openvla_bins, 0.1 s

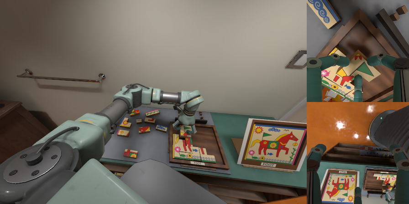R 452 287 158, 0 74 67, -85 -35 39, 142, tips 0 -82 147, 71 41 147, -71 41 147. L 183 163 675, 0 74 68, 37 -63 69, 41, tips 0 29 133, 24 -13 132, -25 -13 132. Base. Camera 1417, 0 -74 -68

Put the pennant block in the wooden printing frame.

128 128 128 128 128 128 255 128 128 128 128 128 128 128 128 128 127 129 128 128 129 129 47 128 128 128 128 128 128 128 128 128 128 128 128
